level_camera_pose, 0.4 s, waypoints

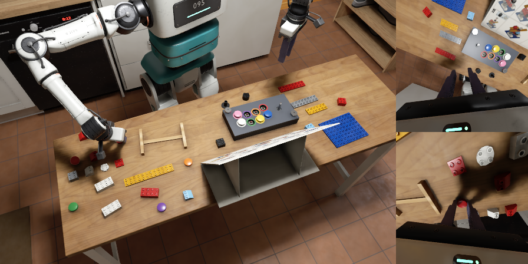R -329 1026 653, 5 91 42, -99 0 13, 31. L 336 813 903, 0 100 0, -61 0 -80, 37. Base. Camera 1046, -1 83 55, 100 1 0
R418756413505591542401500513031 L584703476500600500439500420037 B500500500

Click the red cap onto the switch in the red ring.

R418751413505591542401500513000
